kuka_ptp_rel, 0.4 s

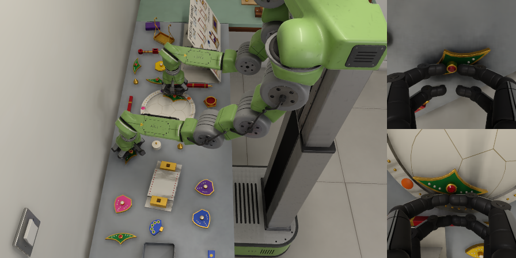R joints 11 -16 30 75 140 108 134, 405 -287 22, -2 -10 -100, 100 2 -2, 0, tips 18 -9 128, 18 4 126, -18 6 128, -18 -6 128. L joints -16 20 12 47 30 -78 -100, 579 20 12, 18 -19 -97, 71 70 0, 14, tips 18 15 131, 18 -15 131, -18 -15 131, -18 15 131. Torso joints 825. Base. Camera 286 797 1269, 2 -58 -82, -100 -3 0

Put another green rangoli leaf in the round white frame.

R: PTP_REL {A1 0.20, A2 0.56, A3 -0.78, A4 -0.70, A5 0.60, A6 -1.26, A7 0.50}
R: GRIP(24.5)
R: SET_thumb({thumb_x 0.0, thumb_y -14.1, thumb_z 2.5})
R: SET_index({index_x 0.0, index_y 19.0, index_z 4.4})
R: SET_middle({middle_x 0.0, middle_y 19.5, middle_z 4.6})
R: SET_ring({ring_x 0.0, ring_y -19.5, ring_z 4.6})
L: PTP_REL {A1 0.03, A2 0.15, A3 -0.20, A4 -0.24, A5 -0.08, A6 0.31, A7 -0.18}
L: GRIP(0.0)
L: SET_thumb({thumb_x 0.0, thumb_y -0.7, thumb_z -1.8})
L: SET_index({index_x 0.0, index_y 4.3, index_z -2.8})
L: SET_middle({middle_x 0.0, middle_y 3.9, middle_z -2.9})
L: SET_ring({ring_x 0.0, ring_y -3.9, ring_z -3.0})
